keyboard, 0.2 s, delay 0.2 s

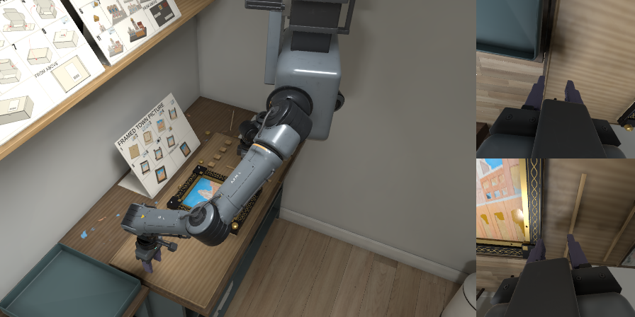R 65 1276 1333, 0 100 -1, 14 1 99, 46. L -276 1266 824, 0 100 0, 43 0 90, 42. Base. Camera 1370, 1 68 74, 100 -2 0

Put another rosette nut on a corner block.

R> a25 w42
